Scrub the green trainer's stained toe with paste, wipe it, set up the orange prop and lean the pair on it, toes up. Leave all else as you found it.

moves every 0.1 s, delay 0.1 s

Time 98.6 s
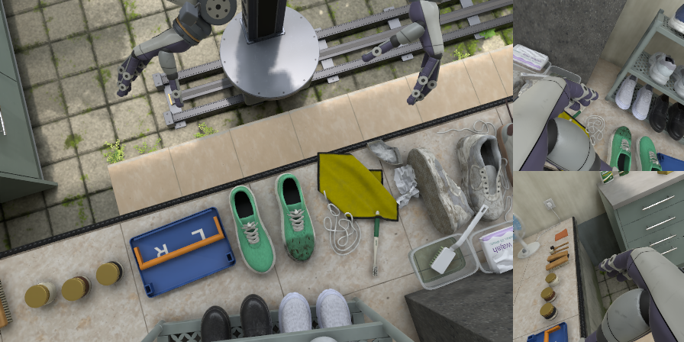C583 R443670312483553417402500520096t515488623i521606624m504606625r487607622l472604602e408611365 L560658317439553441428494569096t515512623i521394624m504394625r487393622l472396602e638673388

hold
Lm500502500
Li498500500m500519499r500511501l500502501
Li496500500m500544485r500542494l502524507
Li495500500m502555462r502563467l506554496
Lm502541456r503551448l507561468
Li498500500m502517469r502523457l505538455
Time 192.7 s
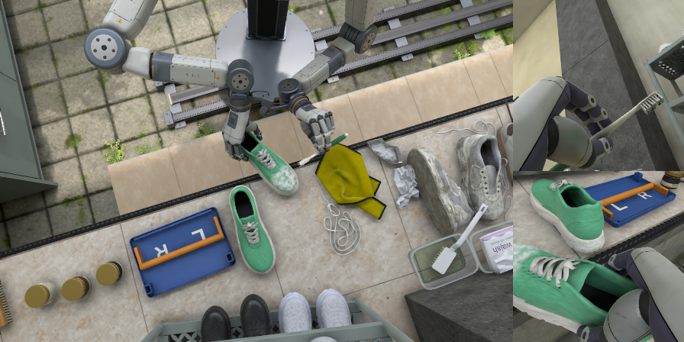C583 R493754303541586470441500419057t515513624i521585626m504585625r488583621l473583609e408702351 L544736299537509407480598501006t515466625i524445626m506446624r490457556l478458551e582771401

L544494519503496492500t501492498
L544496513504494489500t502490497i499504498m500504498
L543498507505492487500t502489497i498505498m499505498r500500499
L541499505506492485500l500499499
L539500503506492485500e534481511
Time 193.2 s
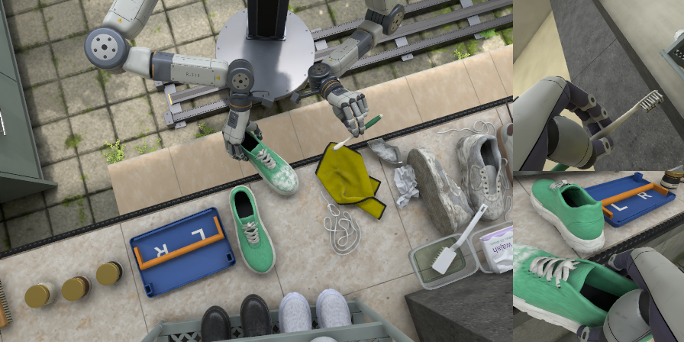C583 R493754303541586470441500419057t515513624i521585626m504585625r488583621l473583609e408702351 L567733309545508411495600506006t515466624i524445625m506446624r490457557l479459552e602765413

L539501503505492485500t501491498m500503498
L540501503505492486500
L541503504506492486500
L540508504505493488500t501492498
L539515504504495490500i500504499
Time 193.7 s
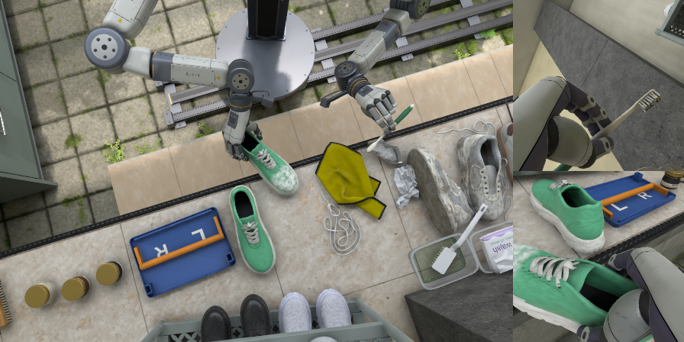C583 R493754303541586470441500419057t515513624i521585626m504585625r488583621l473583609e408702351 L588733311558503419520596518006t516466625i523444626m506446623r490457556l478458551e619754420

L537522504m500503499
L531524505501499498500
L518518503t501493498
L506507501t501494498m500503499l500501501
Lm500502499r500500501
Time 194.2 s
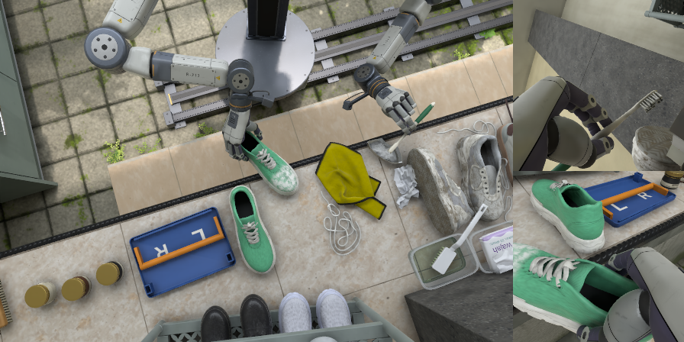C583 R493754303541586470441500419057t515513624i521585626m504585625r488583621l473583609e408702351 L605743313562500421528593522006t516466625i524444626m506446624r490457556l478458551e627746425

Li499503499
Lr500501501l501500501
Lt501493498
L500502500t501492498i499504498m500503498
L500510500501499500500r499499499
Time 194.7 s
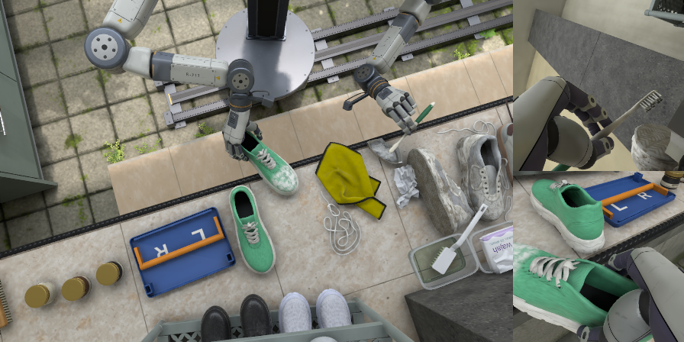C583 R493754303541586470441500419057t515513624i521585626m504585625r488583621l473583609e408702351 L605743313562501422528593522006t516466624i524444626m506446624r490458558l478459552e627746425

L500518500l500500499
L500522500502499499500t501490497i499505498m500504498
L500522500t502489497r500500499e496504498
L500517500
L500511500502500499500l500499499
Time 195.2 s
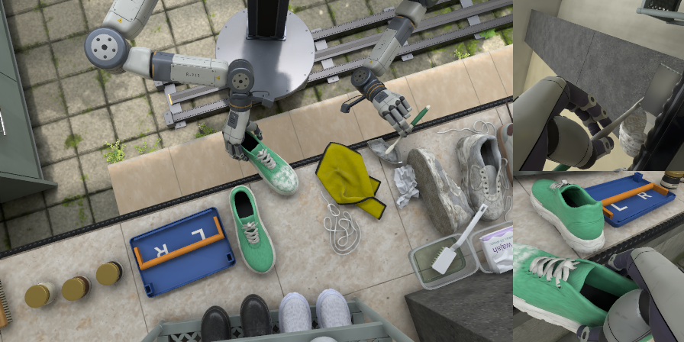C583 R493754303541586470441500419057t515513624i521585626m504585625r488583621l473583609e408702351 L605751313563501422528593525006t516466624i524445625m506446623r490457557l478459552e624748425

L500505501506500495500t501489497i498506498m499505498
L500501501511500491500
L500499500513501489500
L500499500512501489500
L500500500508501493500t500490497m500503499
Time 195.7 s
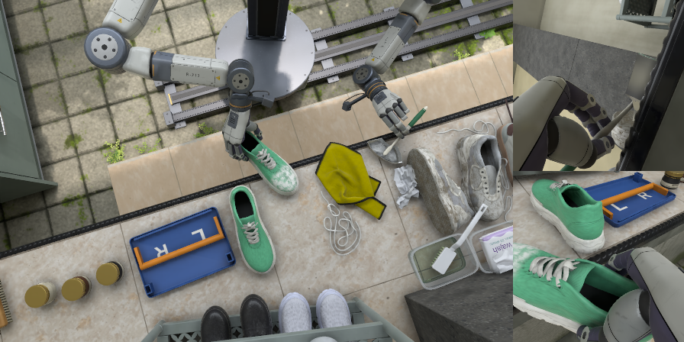C583 R493754303541586470441500419057t515513624i521585626m504585625r488583621l473583609e408702351 L605754314563505423538585536006t517466625i524444626m506447623r490457556l478458551e627744426

L500500500504500497500
Lt498488496i499508497
Lt498487496
hold
L500501500499500501500t498488496
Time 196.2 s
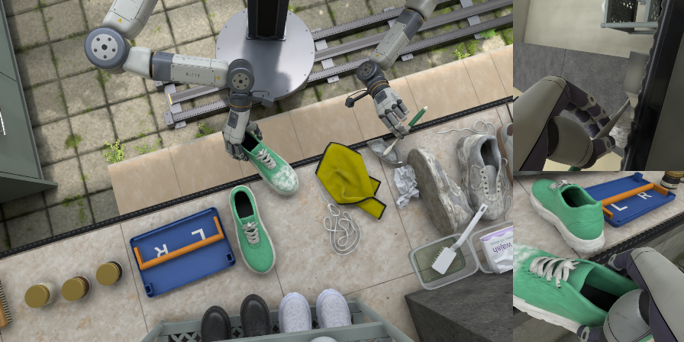C583 R493754303541586470441500419057t515513624i521585626m504585625r488583621l473583609e408702351 L605754314563507423543580542006t518466625i524443626m506448623r490457556l478458551e630741426

L500501500494500505500
L500501500489499509500
L500501500487499511500
L500501500486500512500
L500500500486500512500
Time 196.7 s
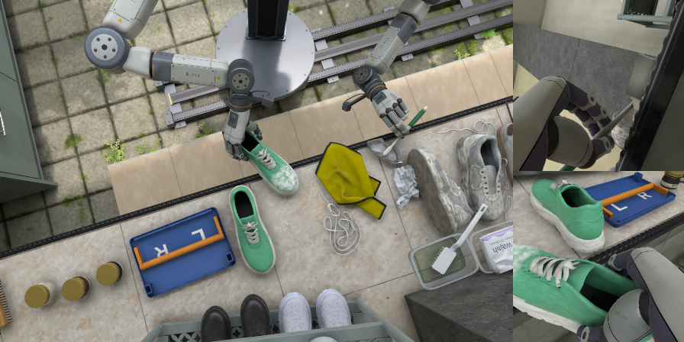C583 R493754303541586470441500419057t515513624i521585626m504585625r488583621l473583609e408702351 L605754314563503423534589532005t516466624i524444625m506447624r490457556l478458551e625747426

L500498499487499511500m500505497
L500489499494500505500
L500480500501501499500
L501473500505501495500
L501475500506501494500t500487496m499506497
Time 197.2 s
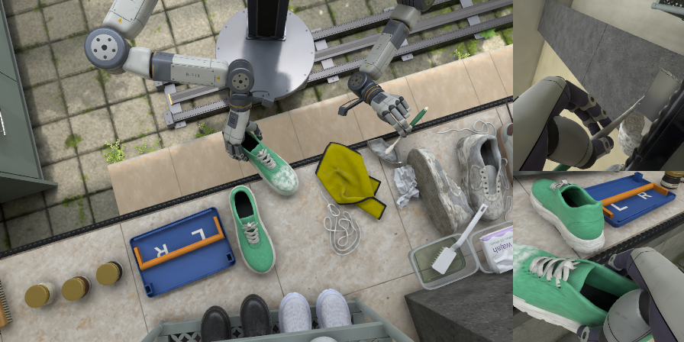C583 R493754303541586470441500419057t515513624i521585626m504585625r488583621l473583609e408702351 L605750313563500422522596518005t516466624i524444625m506446623r490457556l478458551e622751424

L500483500
hold
hold
hold
L488483498
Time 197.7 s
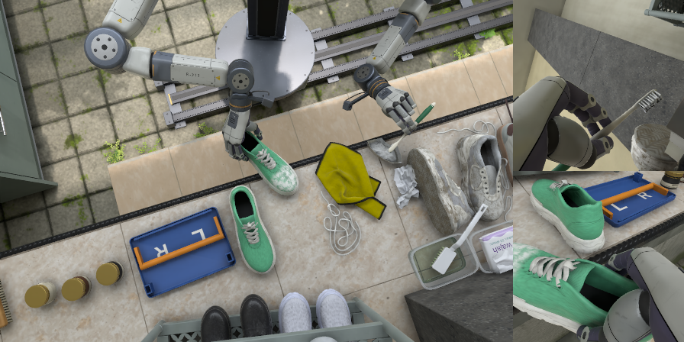C583 R493754303541586470441500419057t515513624i521585626m504585625r488583621l473583609e408702351 L605743313562501422527593523005t515466624i524444625m505446623r490457556l478458551e626746425

L473469497499501502500
L460470495497503507500e484518486
L453482494495506512500e474527483
L452493494494508515500t501486496e468529483
L453499494494509516500
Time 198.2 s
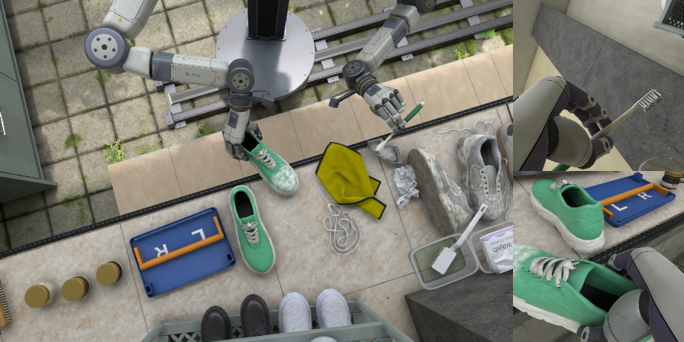C583 R493754303541586470441500419057t515513624i521585626m504585625r488583621l473583609e408702351 L590732311559503419519596518005t515466624i524445625m505446623r490457556l478458551e620753420

L454501494493509516500
L453502493493509516500
L452502492494509516500
L452503490494509515500t501488496i499506498
L456505488495507512500
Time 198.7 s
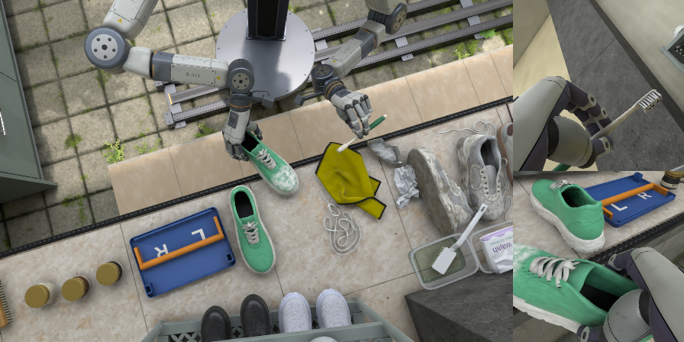C583 R493754303541586470441500419057t515513624i521585626m504585625r488583621l473583609e408702351 L565733307544508410493600505005t515466625i524444625m505446623r490457556l478458551e600766411

L462506486497504507500t501489496m500505497
L467507483499502504500
L470508482
L471508481t501486496i498506498m500506497
L473508482t502484495i498507498m500507497
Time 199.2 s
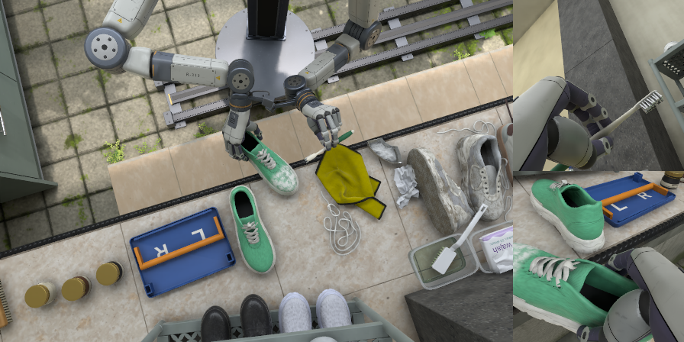C583 R493754303541586470441500419057t515513624i521585626m504585625r488583621l473583609e408702351 L545736299537508407480598501005t515466624i524445625m506447623r490457556l478458551e582771401

L482505489t502483494i498508497
Lt502484495
Lt501485495i498507497
L501500500t501488496i498505498m499506497
Lt501491498i499504499m500504498
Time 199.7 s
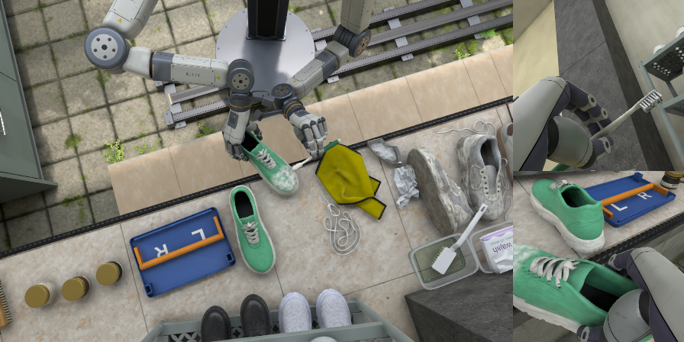C583 R493754303541586470441500419057t515513624i521585626m504585625r488583621l473583609e408702351 L537738294537508407480598501005t516466624i524445625m506447623r490457556l478458551e575771396

L498503499501500496500m500504498
L494508499504500491500
L491512498506500486500t500491497
L490513498507500485500t500492498i499504499m499503499
L489513498507500484500t500493498i499503499l501501501
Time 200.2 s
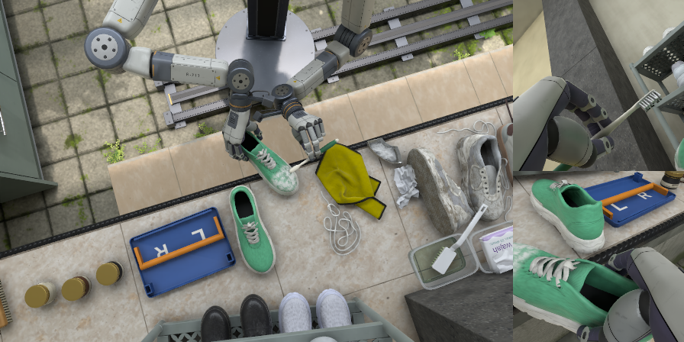C583 R493754303541586470441500419057t515513624i521585626m504585625r488583621l473583609e408702351 L535741294538509408491599506006t516466625i524444626m506447623r490457556l478458551e576771397

L489514498507500485500t500494498m500502499r500500501
L492511498509501486500
L496506499513503488500r500500502l500500501
L500501500515504489500l500500501
L502500500516504490500t500492498i499504498e512500508
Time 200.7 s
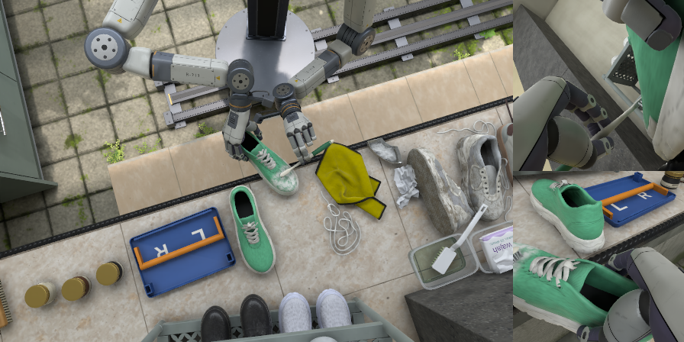C583 R493754303541586470441500419057t515513624i521585626m504585625r488583621l473583609e408702351 L531747293539514409517596522006t516467624i524444626m506447624r490457557l478459552e578771398

L497497496516504489500t499491498i499506498m500503499r500500499
L487493488515502488500t498489497i499508498r500500498l500500499
L479490482514501486500t498487496i499509497m500503499e484497476
L475491480514501485500t497487496e487491464
L486497489t497489496i499508497m499501499r500499499e496493476
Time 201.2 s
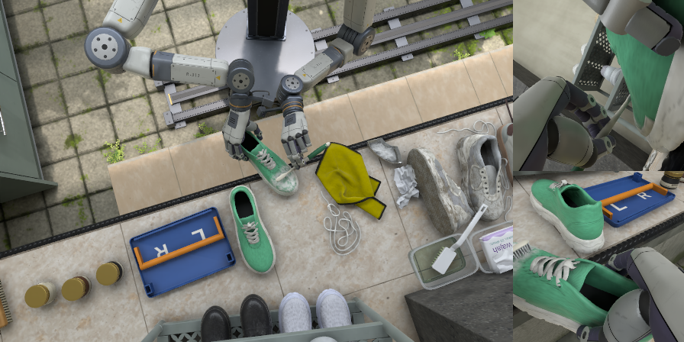C583 R493754303540586470441500420057t515513624i520585626m504585625r488583621l473583609e408702351 L526745289540530413537581545006t518466625i524442626m506448623r490458557l478459552e577771395

L505503504499500502500t496491497i499507497l501499499e507499502
L519509516490500511500i499506498e518504522
L524511519487500514500t496491497i498508497e522503526
L524514520486500514500t496488496i498511496m500502499e522502524
L522516519486500513500t496487496i498512496m500503499e520500520
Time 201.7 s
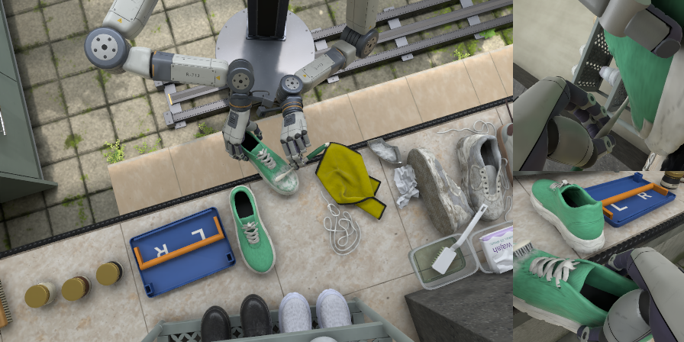C583 R493754303541586470441500419057t515513624i521585626m504585625r488583621l473583609e408702351 L528746290538529412533584542006t518466624i524441626m505448623r490457556l478458551e581770396

hold
L497498497502500497500t495486495
L484488486511499489500i498510497
L478486482514500486500t495487496m500501500
L477489481514500486500t495488496i499509497
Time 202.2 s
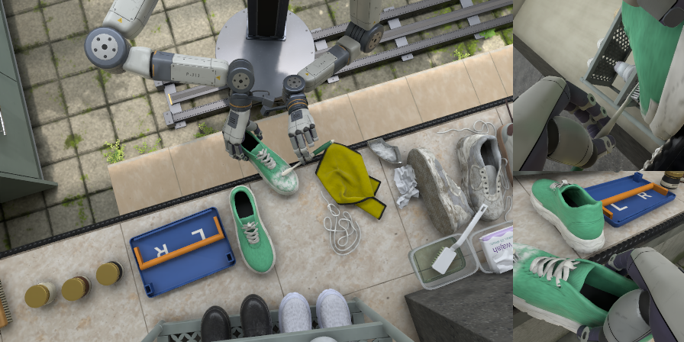C583 R493754303541586470441500419057t515513624i521585626m504585625r488583621l473583609e408702351 L531747292537525411529588537006t518466625i524442626m505449623r490457556l478458551e583770399

L478492481514500486500t494489496e481495472
Lt494490497i499508497m500501499e493494480
L504503504498501502500t494491497m500500499
L519509516490501510500
L525512520487500513500
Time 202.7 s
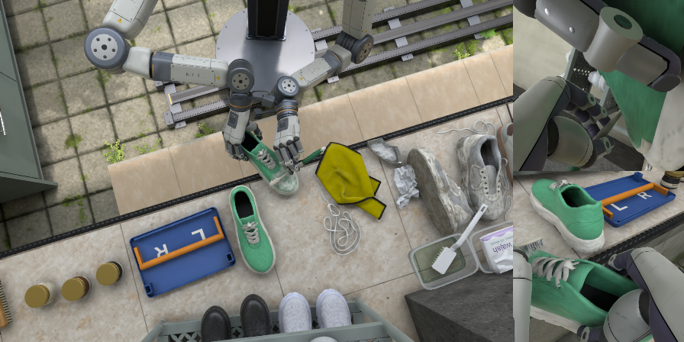C583 R493754303541586470441500419057t515513624i521585626m504585625r488583621l473583609e408702351 L524744287541533415541577550006t517466625i524441626m506447623r490457556l478458551e576769391

L524514520486500514500t494490497i499509497m500502500
L522517519486500513500t495489496i499510497m500502499
L517514515487499513500
L508507508489498513500t494489496i498510497
L502501503490498513500m500502500
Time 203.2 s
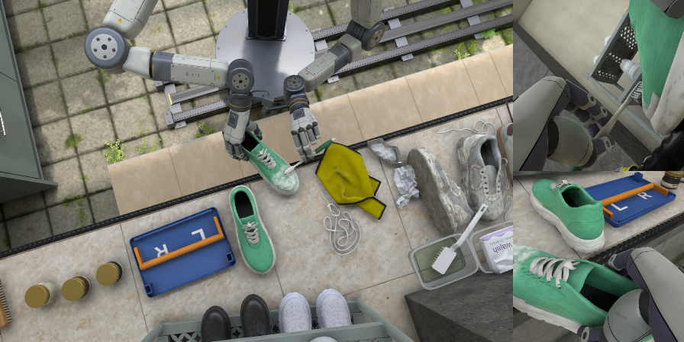C583 R493754303541586470441500419057t514513624i521585626m504585625r488583621l473583609e408702351 L534750296535521409520594529006t517466624i525441626m506448623r490457556l478458551e586770402

L500498500490497513500
Rt501528494m501491498 L501498500491497513500
L500497500491497513500
L500495497493497512500t498490497i499506498m500504498
L501490491494497510500t500491497i499505498e489499485
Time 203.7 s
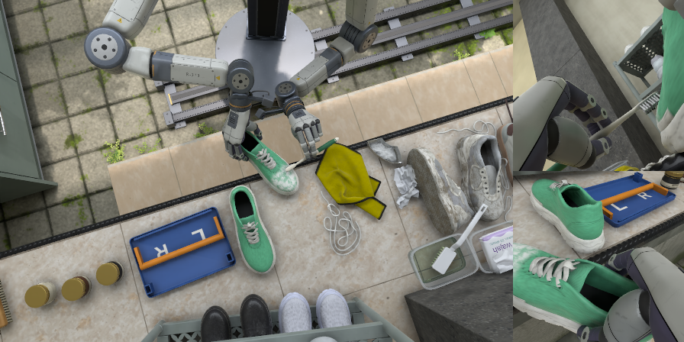C583 R493754303541586470441500419057t515513624i521585626m504585625r488583621l473583609e408702351 L535749296535513407496599512005t513466624i524445626m506445625r490457556l478458551e579771400

L502489490496498507500m500506497e496497483
Lt502494499i499502499m500504498e499498490
Ll500501501
L500500500t502492498i499503499m500504498
hold
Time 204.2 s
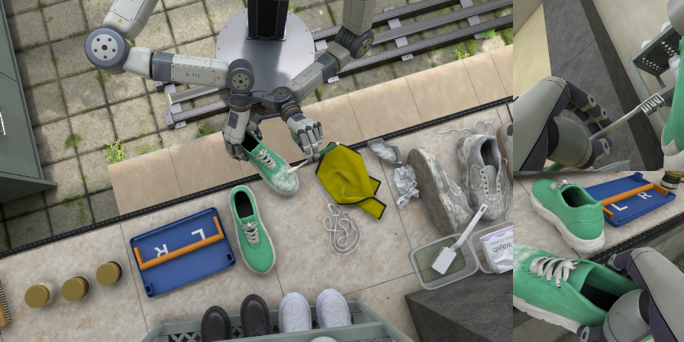C583 R493754303541586470441500419057t515513624i521585626m504585625r488583621l473583609e408702351 L535746293537511408485599506006t514466625i524445625m506445624r490457556l478458551e577771395

Lt501493498
Lr500501500
L499500499503500497500r500501501
L496501498507499492500
L495502496510499489500
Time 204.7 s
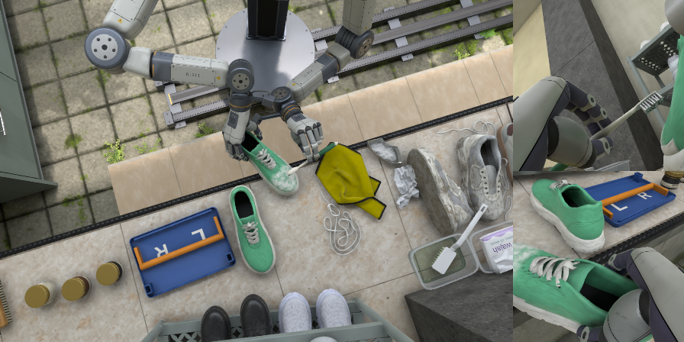C583 R493754303541586470441500419057t515513624i521585626m504585625r488583621l473583609e408702351 L535746293537512408487599507006t514466625i524444626m506446624r490457556l478459551e577771395

L494502496511499487500
L495502497511501487500
L497502499510503488500
L500501500509505489500
L501500500508505490500
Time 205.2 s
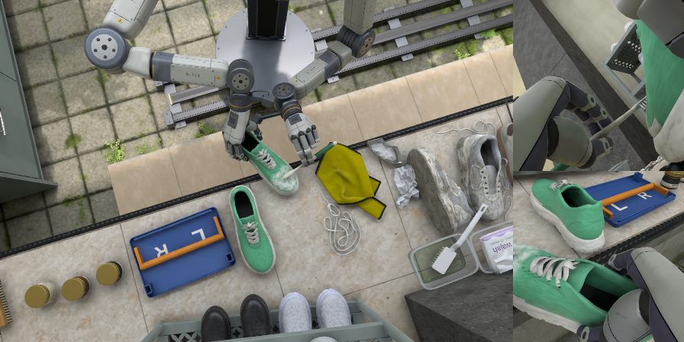C583 R493754303541586470441500419057t515513624i521585626m504585625r488583621l473583609e408702351 L533747291540521411508596526006t515466625i524444626m506446624r490458557l478459552e578771396

L501501500508505490500
L501501500508505490500
L496498496509504489500t499492498i499506498
L487493488512502487500t498490497i499507497r500499499
L478490482514501486500e483497477
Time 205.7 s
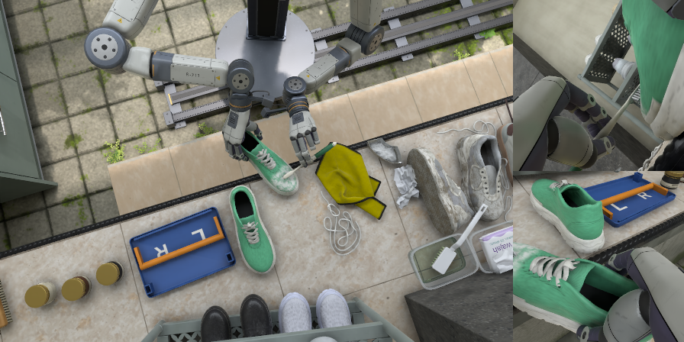C583 R493754303540587470441500419057t515513624i521585626m504585625r488583621l473583609e408702351 L533747291537527411528588538007t517467625i524442626m506448623r490458557l478459552e584770397

L475491480514501485500l500499499e480494471
L486497489t497489496i499508497
L505502504498500502500t497487496i499509497m500502499
L519508516490500511500i499510497
L524511519487500514500t497486495i498511496m500504498
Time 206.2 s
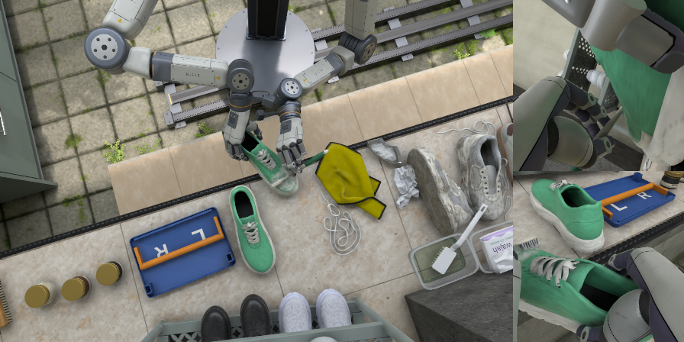C583 R493754303540587470441500419057t515513624i521585626m504585625r488583621l473583609e408702351 L526744285541534415541576550006t518466624i524442626m506448623r490457556l478458551e579769390

L524514519486500514500i498511496
L523517519486499513500t496487496i498510497
L513511511m499503499
L497498497502500497500
L484488486511500489500t495488496m500502499
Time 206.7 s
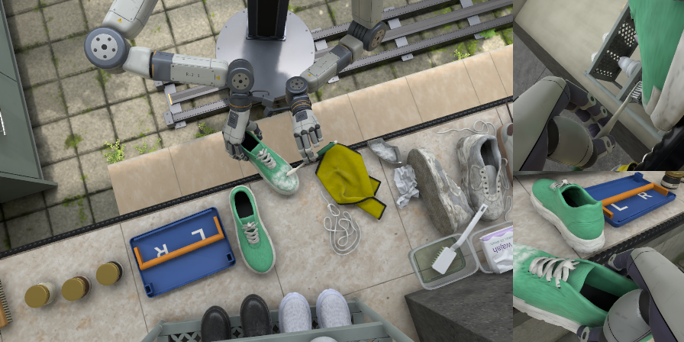C583 R493754303541587471441500419057t515512624i521585626m504585625r488583621l473583609e408702351 L536750294535523409522592532006t518466625i524441626m506448623r490457556l478458551e587770401

L478486482514500486500t495489496i498509497m500501499
L477489481514501486500t495490496e480498476
L477492481514501486500t495490497i499508498m500501500e481495472
L487497490i499508497e489497484
L505502504498500502500t496487496i499510496m500502499
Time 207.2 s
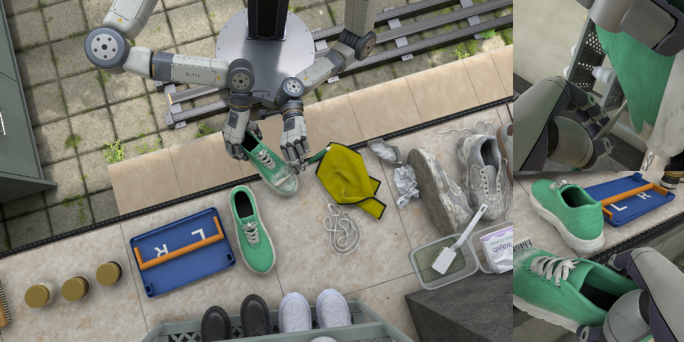C583 R493754303540587470441500420057t516513624i521585626m504585625r488583621l473583609e408702351 L526744285541534415540577550006t517466624i524442626m506448623r490457556l478458551e577769391

L519508516490500510500t496488496i499509497
L524512520487500513500t495490497m500502499
L524515520486500514500i498509497m500501499
L523517518486500513500
L518514514487499513500t494491497m500501500
